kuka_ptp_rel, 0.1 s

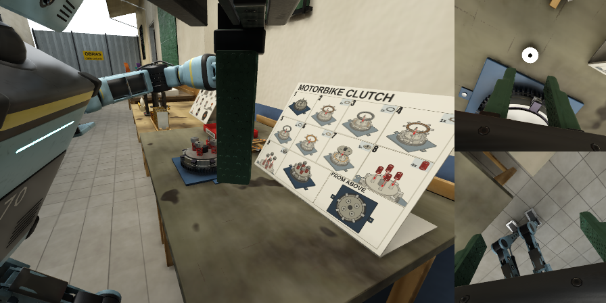R joints 160 64 -90 111 -61 115 -107, 398 -338 252, 0 0 -100, -35 -94 0, 110. L joints 135 48 -94 87 98 -95 67, 572 308 91, 0 0 -100, 46 -89 0, 34. Torso joints 333. Base. Camera 389 -398 307, 21 91 -36, 98 -22 1

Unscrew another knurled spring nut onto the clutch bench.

L: PTP_REL {A1 0.57, A2 0.73, A3 1.03, A4 4.00, A5 0.89, A6 -0.82, A7 -0.41}
